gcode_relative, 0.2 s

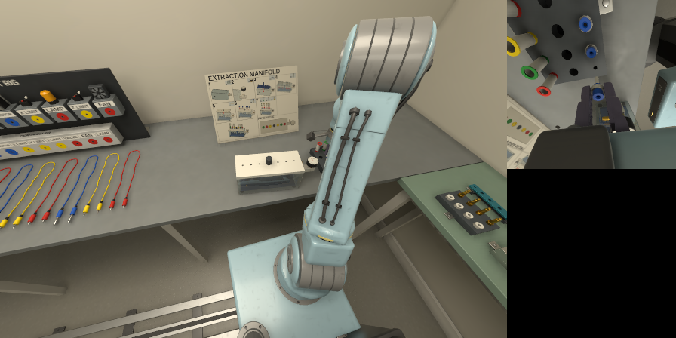R 403 -248 95, 0 0 -100, -100 5 0, 17. Base. Head -15 52. Camera 13 165 608, 60 -16 -79, -26 -97 0

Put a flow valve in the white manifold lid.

G91 G1 X-2.1 Y22.4 Z40.4 A0.0 B-0.1 C-1.0 S11.4
